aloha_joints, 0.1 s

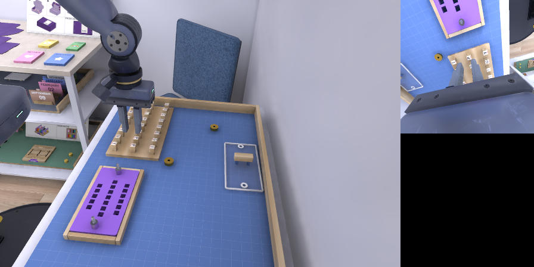R joints -5 41 93 0 46 -84, 496 42 107, -1 0 -100, -100 2 1, 21. Torso joints 538. Base. Camera 689 -509 518, -4 80 -60, 100 8 5
[-0.093, 0.721, 1.620, 0.002, 0.805, -1.459, 0.19, 0.538, 0.000, 0.000, 0.000]

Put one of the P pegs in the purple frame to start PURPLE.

[-0.095, 0.726, 1.623, 0.002, 0.798, -1.462, 0.19, 0.538, 0.000, 0.000, 0.000]
